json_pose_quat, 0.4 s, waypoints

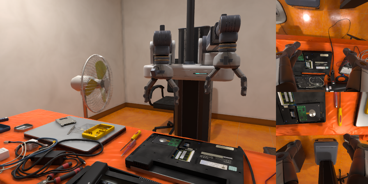R 634 72 158, 6 0 -100, 4 -100 0, 110, tips 0 -64 146, 12 63 147, -12 63 147. L 548 300 198, 1 0 -100, -2 100 0, 110, tips 0 64 146, 12 -62 147, -12 -62 147. Camera 1337 378 346, -84 -50 -20, -50 86 -3
{"right": {"position": [0.634, 0.072, 0.158], "rotation": [0.000, -0.999, -0.018, -0.029], "gripper": 0.110, "thumb": [0.000, -0.064, 0.146], "index": [0.012, 0.063, 0.147], "middle": [-0.012, 0.063, 0.147]}, "left": {"position": [0.548, 0.300, 0.198], "rotation": [0.006, -0.010, 1.000, -0.002], "gripper": 0.110, "thumb": [0.000, 0.064, 0.146], "index": [0.012, -0.062, 0.147], "middle": [-0.012, -0.062, 0.147]}}

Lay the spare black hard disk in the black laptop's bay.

{"right": {"position": [0.614, 0.058, 0.170], "rotation": [0.001, -1.000, -0.018, 0.002]}, "left": {"thumb": [0.000, 0.064, 0.145]}}
